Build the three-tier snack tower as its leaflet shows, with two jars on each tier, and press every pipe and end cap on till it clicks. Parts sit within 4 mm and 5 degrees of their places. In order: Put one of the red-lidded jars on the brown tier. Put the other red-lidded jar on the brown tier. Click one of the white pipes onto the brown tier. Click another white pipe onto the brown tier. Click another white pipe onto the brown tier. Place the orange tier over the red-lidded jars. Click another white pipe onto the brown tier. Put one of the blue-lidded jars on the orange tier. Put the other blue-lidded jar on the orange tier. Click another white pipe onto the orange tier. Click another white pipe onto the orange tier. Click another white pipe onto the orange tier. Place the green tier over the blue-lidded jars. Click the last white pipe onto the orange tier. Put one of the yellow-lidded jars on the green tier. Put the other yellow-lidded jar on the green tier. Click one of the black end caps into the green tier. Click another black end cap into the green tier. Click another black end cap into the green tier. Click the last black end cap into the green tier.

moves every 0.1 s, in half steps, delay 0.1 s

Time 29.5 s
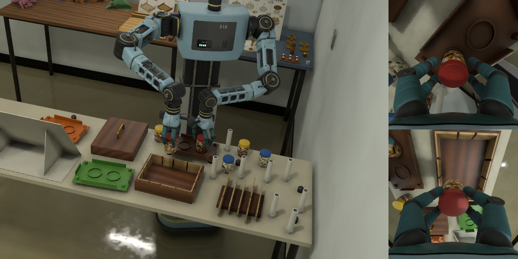C534 R504764613500600500479500402033t519476630i519525631m481524630r481476630e451690666 L539794659500600500443500582051t518534631i519466631m481466631r481534631e608732692

Ri502464483m502465483r502533485 L504438501
Ri502464483m502465483r502533485 L508414499t500495500i500505500m500505500r500495500
Ri502464483m502465483r502533485 L526398491500496500500
R502496504i502464483m502465483r502533485 L548396480t500495500e536470484
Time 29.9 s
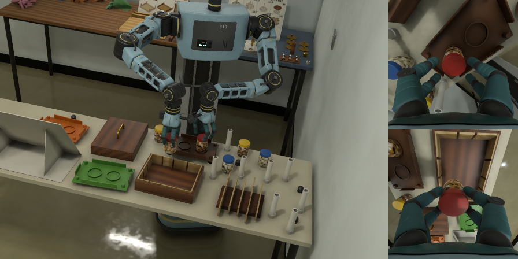C534 R503764613500600500479500402033t519476630i519525631m481524630r481476630e451690666 L540782658499600500443500582045t518530631i519469631m481469631r481531631e611728690

R505492513500502500500i502464482m502465483r502533484 L574408464500492500500t500495500i500504500m500504500r500495500
R511486530500504500500i502464482m502465483r502533484 L595428454501490498500i500504500m500504500r500495500
R520484555500506500500i502464483m502465483r502533485 L608452446501488498500r500497500
R527486580500510500500i502464483m502465483r502533485 L618470443501488498500t500492498i500512498m500512498r500489498
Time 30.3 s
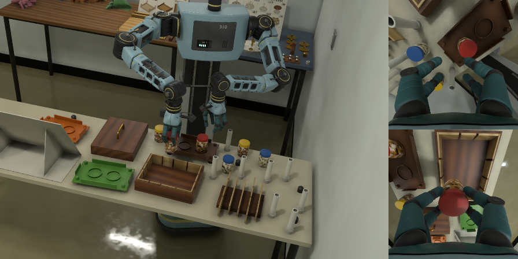C534 R505762617500600500477500403033t519476630i519525631m481524630r481476630e449689667 L554769651499600500439500579036t518526631i519473631m481473631r481526631e621723689

R534492602500510500500i502464483m502465483r502533485e475490514 L620484440500490500500t500497500i500503500m500503500r500497500
R536498616500512500500i502464483m502465483r502533485e478494514 L623492440498490499500t500501501i500500501m500500501r500501501
R537508621500512500500i502464483m502465483r502533485e486498510 L622500441498488499500t500504501r500504501
R539516622502512501500i502464483m502465483r502533485e491506506 L620504440500488497500
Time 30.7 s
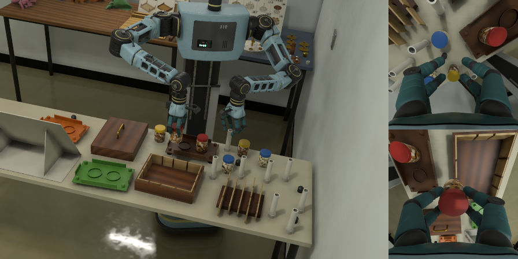C534 R510762632500600499472499404033t519476630i519525631m481524630r481476630e446688669 L571767642499600500435500576030t518523631i519477631m481477631r481523631e629720691

R538530620503512500500i502464483m502465483r502533485e500510500 L620510440500488500500
R538542617503510500500i502464483m502465483r502533485 L620514440500488500500i500499500m500499500
R533560606503510500500i502464483m502465483r502533485 L620518440498490499500
R530574594501510498500i502464483m502465483r502533485 L617518441498490499500
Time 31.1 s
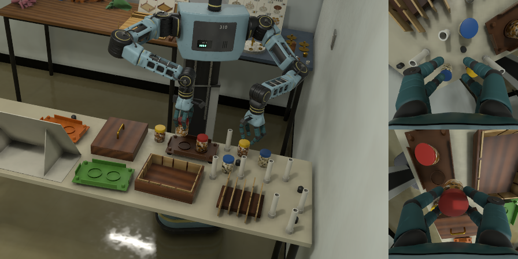C534 R516767651500600499466499406033t519476630i519525631m481524630r481476630e445689670 L591769632499600500430499571033t518525631i519475631m481475631r481525631e637717694

R521588571501512498500i502464483m502465483r502533485 L612522444498490499500
R514592549501512498500i502464483m502465483r502533485 L600522451498488499500
R508580530500510500500i502464483m502465483r502533485 L579522460498490499500
R503560517500508500500i502464483m502465483r502533485 L556520473498492499500
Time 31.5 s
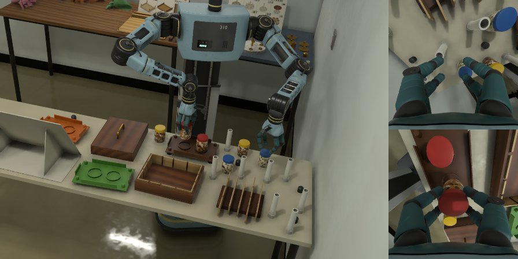C534 R519783662500600500459500409033t519476630i519525631m481524630r481476630e449699668 L611773622499600500425499566034t518525631i519475631m481475631r481525631e639715694

R501534508i502464483m502465483r502533485 L532514486
R499516504i502464483m502465483r502533485
Ri502464483m502465483r502533485
Ri502464483m502465483r502533485
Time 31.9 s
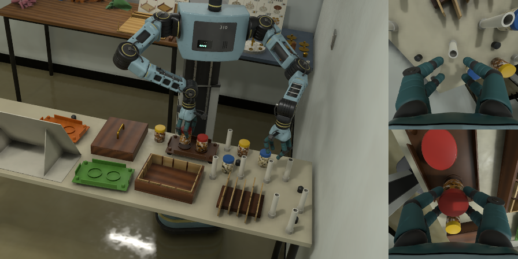C534 R520788663500600500457500410033t519476630i519525631m481524630r481476630e450701668 L615775620499600500424499565034t518525631i519475631m481475631r481525631e638714693

Ri502464483m502465483r502533485
Ri502464483m502465483r502533485
Ri502464483m502465483r502533485
Ri502464483m502465483r502533485
Ri502464483m502465483r502533485 L496498502
R497500500i502464483m502465483r502533485
Ri502464483m502465483r502533485
Ri502464483m502465483r502533485
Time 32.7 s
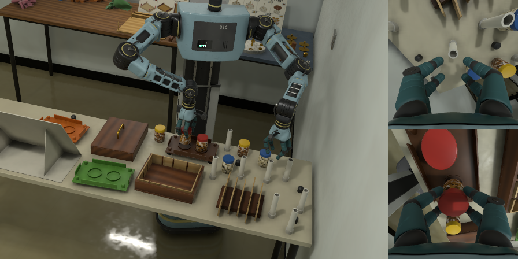C534 R520788663500600500457500410033t519476630i519525631m481524630r481476630e450701668 L615775620499600500424500565034t518525631i519475631m481475631r481525631e638714693

Ri502464483m502465483r502533485
R500498503i502464483m502465483r502533485
Ri502464483m502465483r502533485
Rt499518495i503470487m503471487r503528489 L500504503
Rt499515496i503474489m503475490r503524491 L500516503
Rt499513497i503477491m503478492r503521493 L500534503501498498500
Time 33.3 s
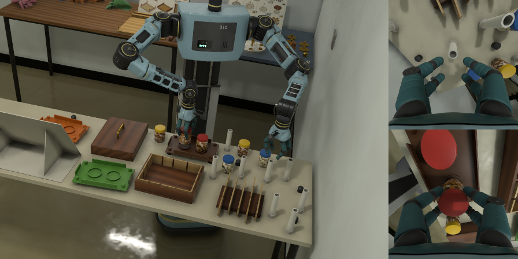C534 R519788663500600500457500410034t519475630i519525631m481524630r481476631e450701668 L615776620499600500424500565034t518525631i519475631m481475631r481525631e638715693

Rt499512497i503479493m503480493r503519494 L499552502
R498502503t499511498i503481494m503482494r503517495 L499572502
R498510503t499510497i503482494m503484494r503516495 L500590503
R499520504t499510498i503483495m503485495r503515496e507504497 L500596503
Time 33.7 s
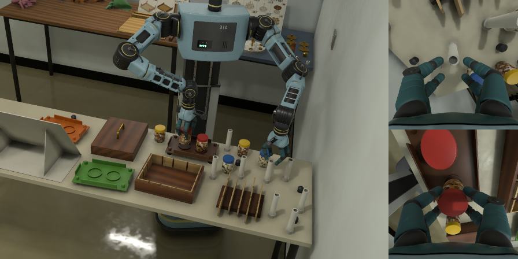C534 R519788663500600500457500410035t519474631i519525631m481524630r481475631e450701668 L614785620500600501423499564034t518525631i519475631m481475631r481525631e636717693

R499526504i503484495m503485495r503515495 L500594503
R500528503i503485495m503486496r503515496 L500578503
R499526502t499510498i503485496m503486496r503514496 L499560504
R499518502t500505499i502492498m502493498r502507498 L499538504t500489500i500511500m500511500r500489500
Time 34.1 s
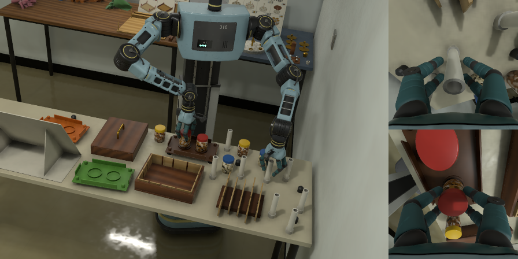C534 R519792663500600500457500410035t519474631i519525631m481524630r481475631e451702668 L615800620500600501423499564034t518525631i519475631m481475631r481525631e630721691

R499510502t500500499i500499500m500499500r500501500 L500524503t500497499i500505499m500505499r500495499
Rt500498500i500502500m500502500r500498500 L500514503t500496500i500504500m500504500r500496500
Rt500496500i500504500m500504500r500496500 Lt500495500i500505500m500505500r500495500
Rt500492500i500507500m500507500r500492500 L499502502t500496500r500496500
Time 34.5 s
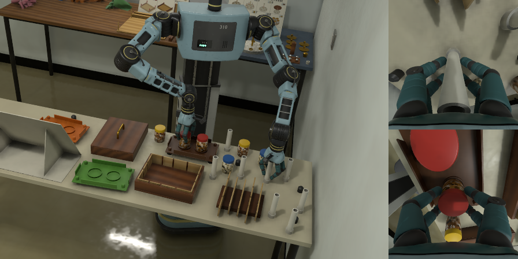C534 R519794663500600500457500410040t519472631i519528631m481527631r481473631e452704668 L615804620500600501423500564021t518519631i519481631m481481631r481519631e627723691

Rt500493500i500508500m500508500r500491500 Lt500495500r500496500
Rt500496500i500505500m500505500r500495500 Lt500497499i500506498m500504498r500496499
Ri500502500 Lt500494497i500511495m500509496r500492497
Lt500491496i500515493m500511494r500489495
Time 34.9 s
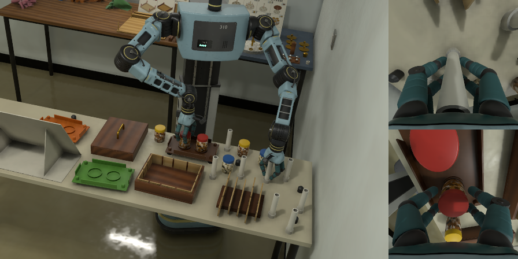C534 R519794663500600500457500410052t519466631i519534631m481534631r481466631e452704668 L615804620500600500423500564018t518517631i519483631m481488630r481513630e627723691

Li500514494m500509496
R500496503 L499496502t500490496i500515494m500507497r500493497
R500484503 L499482504t500490497m500505499
R500468503 L499464504t500491498i500513496m500502500r500497500
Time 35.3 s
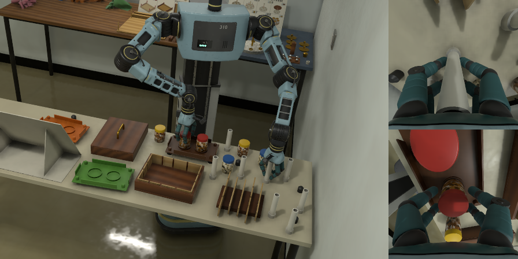C534 R519794663500600500457500410052t519466631i519534631m481534631r481466631e452704668 L615804620500600500423500564016t518516630i519484631m481494627r481507627e627723691

R498442503 L500438503t500495499i500509497m500498501r500502501
R496418509t500505500i500495500m500495500r500505500 L500414503i500507498m500497501r500503501e533482509
R487404525 L494392505500494500500i500509497m500498501r500501500
R477404547t500505500r500505500e460450516 L484380509500484500500t500494498i500510497m500501500r500499500
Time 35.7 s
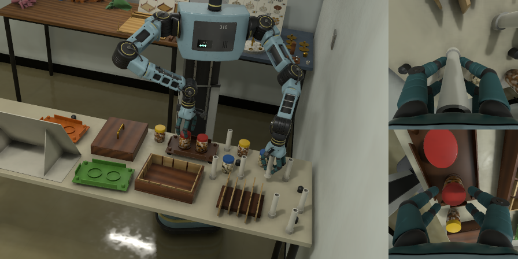C534 R519784664500600499457500410048t519468631i519533631m481532631r481468631e449700668 L614794620500600500423500564017t518516631i519483631m481492628r481509629e631721692

R466424569t500505500i500495500m500496500r500505500 L464382516500474500500t500493498i500512496m500502499r500497499
R460450582502500501500t500505500i500495500m500496500r500505500 L443392526500466500500t500492497i500513495m500504498r500496498
R466480574t500501500i500499500m500499500r500501500 L419410536502462501500t500491497i500514495m500504498r500496498
R474500555t500504499i500494499m500494499r500507499 L403430544502460501500i500515495
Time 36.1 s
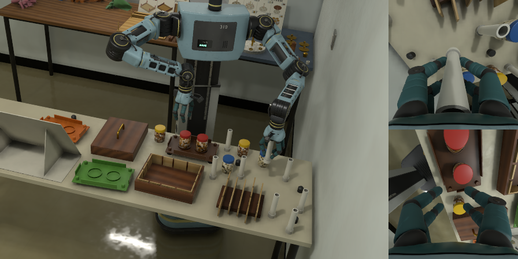C534 R514772674500600499457499410037t519474631i519527631m481527631r481473631e442694672 L608775622500600499415501553017t518516631i519483631m481493628r481507628e637717694

R484508533t500501500i500498500m500498500r500502500 L391452548502460501500
Rt500503499i500495499m500496499r500505499 L384470551502460501500
Rt500499501i500500501m500500501r500499501 L380484553502460501500
L379496554502460501500e449530486
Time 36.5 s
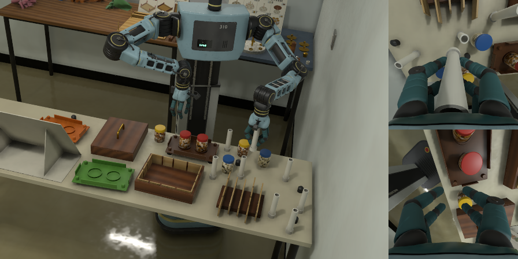C534 R511773679500600500457500410031t519476630i519524630m481524630r481477631e439695675 L591768630500600499405500532016t518516631i519484631m481494628r481507628e635717693

Rm500501501 L379506554502460501500e442534489
Ri500501500r500499500 L380516553502460501500e435538491
L384528551500460500500t500492497i500513494m500502499r500498499
L388542551500462500500
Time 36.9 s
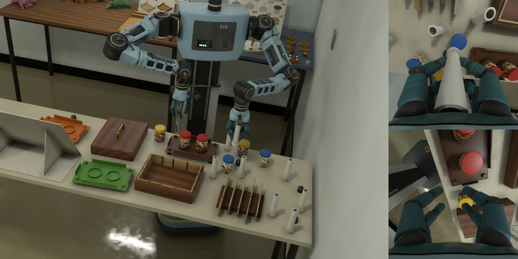C534 R511773680500600500457500410034t519474631i519525631m481525631r481475632e439695675 L571769638500600500400500509016t518516631i519484631m481494628r481507628e627722691

L396558547500462500500
L409574543499462502500
L427586534499460502500t500491497i500515494m500504498r500496498
L448590525499460502500i500516494m500505498
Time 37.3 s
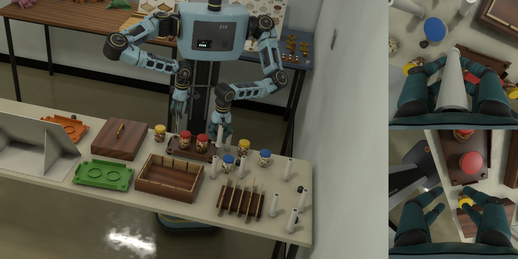C534 R511773680500600500457500410034t519474631i519525631m481525631r481475631e439695675 L554779645501600500401501487016t518516631i519483631m481493628r481507628e616729691

L470578515499466502500
L486562510499472502500r500496498
L497536505499482502500
L500518503
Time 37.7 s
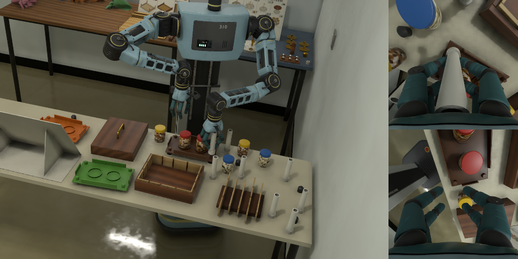C534 R511773680500600500457500410034t519474631i519525631m481525631r481475631e439695675 L548792648500600501406500467016t518516631i519484631m481494627r481507627e609734694

Lt500493497i500513495m500502499r500498499
Lt500495499i500509497m500498501r500502501
Lt500496499i500508498m500496502r500503502
Lm500497501
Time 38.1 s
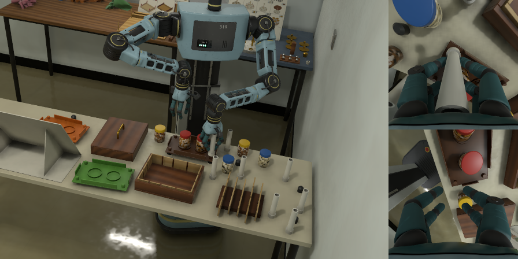C534 R511773680500600500457500410034t519474631i519525631m481525631r481475631e439695675 L548793648500600500406500466017t518517631i519483631m481493628r481508628e609734694

hold
Lr500501500
R503498502 L503498502
hold
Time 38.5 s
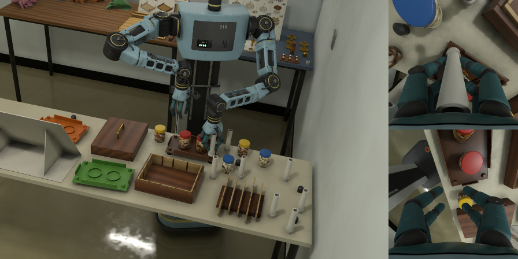C534 R511773680500600500457500410034t519474631i519525631m481525631r481475631e439695675 L548793648500600500406500466017t518517631i519483631m481491629r481510629e609734694

hold
hold
L502504504498500499500
L504508505
L504514505
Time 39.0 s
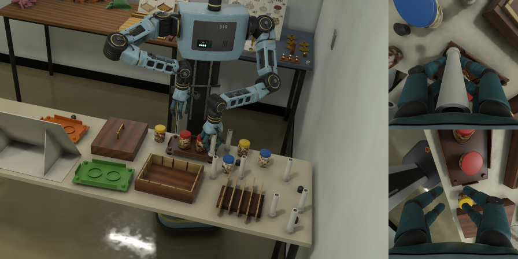C534 R511773680500600500457500410034t519474631i519525631m481525631r481475631e439695674 L548793648500600500406500466017t518517631i519483631m481491629r481510629e609734695

L502516504
L503520502
L502520501
L502514501497500500500
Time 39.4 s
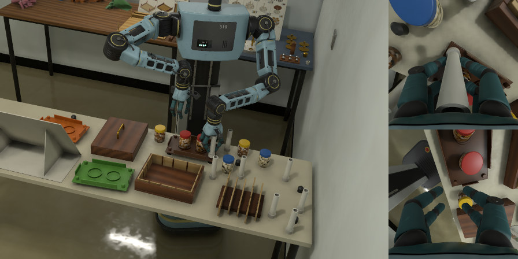C534 R511773680500600500457500410034t519474631i519525631m481525631r481475631e439695674 L549796648501600500406500466017t518517631i519483631m481491629r481510629e609735695

hold
hold
L502498504500500500500
hold
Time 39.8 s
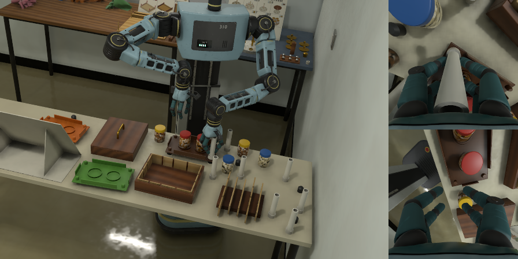C534 R511773680500600500457500410034t519474631i519525631m481525631r481475631e439695674 L549798648500600499406500466017t518517631i519483631m481491629r481510629e609735696

hold
L502510501
L502522501
L500530503
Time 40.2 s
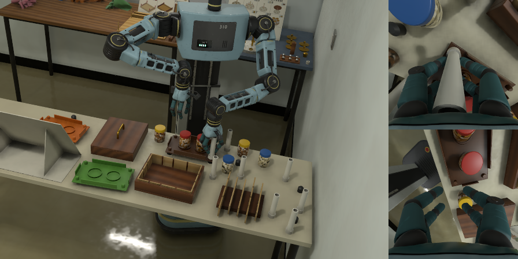C534 R511773680500600500457500410034t519474631i519525631m481525631r481475631e439695674 L549799648500600499406500466017t518517631i519483631m481491629r481510629e608735696

L500526503m500501500e489510509
L503524502t500494498i500510496m500502499r500498499
Lt500493498i500512496m500504499r500496499
Lt500492497i500513495m500505498r500495498
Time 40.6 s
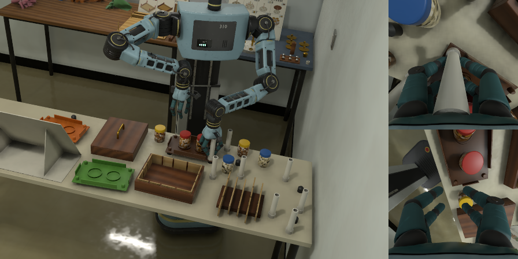C534 R511773680500600500457500410034t519474631i519525631m481525631r481475631e439695674 L548800648501600498406500466016t518516631i519483631m481491629r481510629e607736696

Lt500491497i500515495m500505498r500495498
Li500516494m500505498r500495498
R503500500
L505514503
L505502503
L505492503
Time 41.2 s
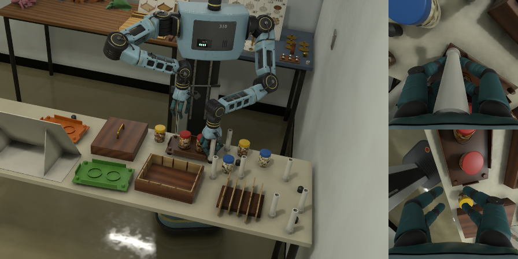C534 R511773680500600500457500410034t519474631i519525631m481525631r481475631e439695674 L548800648501600498406500466016t518516630i519484631m481494628r481507628e607736696

L503484502
L503482502i500514495m500503498r500496498
hold
Lm500503499r500497499
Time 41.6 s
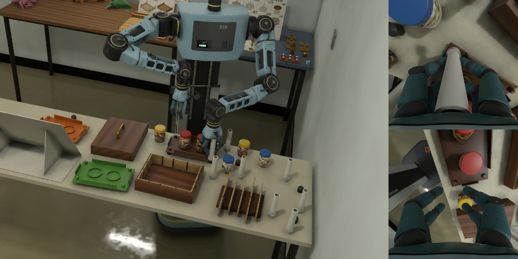C534 R511773679500600500457500410034t519474631i519525631m481525631r481475631e439695674 L549799648501600499406500466016t518516631i519484631m481494628r481507628e608736696

Li500513495m500503499
hold
Lt500492497
hold
L502506501
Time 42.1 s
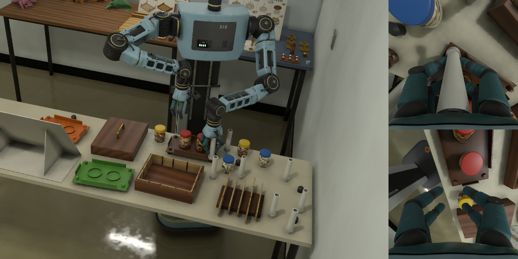C534 R511773680500600500457500410034t519474631i519525631m481525631r481475631e439695674 L549798648501600499406500466016t518516631i519484631m481494628r481507628e608736696

L503514502t500494498i500510497m500502499r500498499
L502514504t500498499i500503499m500501500r500499500
Lt500501500i500499500m500499500r500501500
Lt500503500i500497500m500497500r500503500
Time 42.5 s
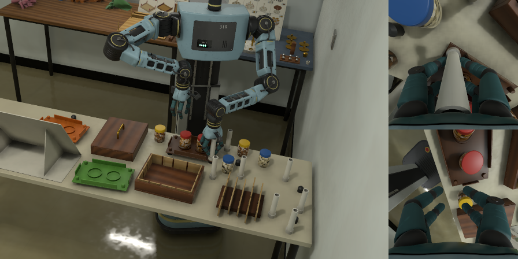C534 R511773680500600500457500410034t519474631i519525631m481525631r481475631e439695674 L549800648500600499406500466017t518517631i519483631m481493628r481507628e608736696

L500502503t500505500i500495500m500495500r500505500
Lt500509500i500491500m500487502r500515502
Lt500506500i500494499m500486502r500514502
Lm500488502r500511502
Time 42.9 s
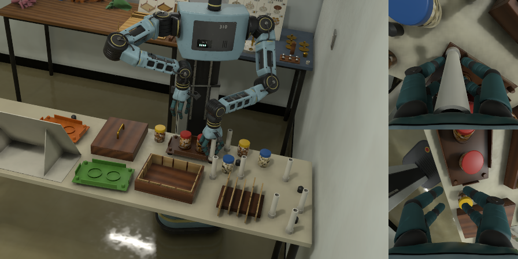C534 R511773680500600500457500410034t519474631i519525631m481525631r481475631e439695674 L549800648500600499406500466031t518523631i519475631m481483629r481519630e608736696

Lr500506501
Lm500496501
Lt501503501
L500500503i500500501
L500496503
L500482503t500504501
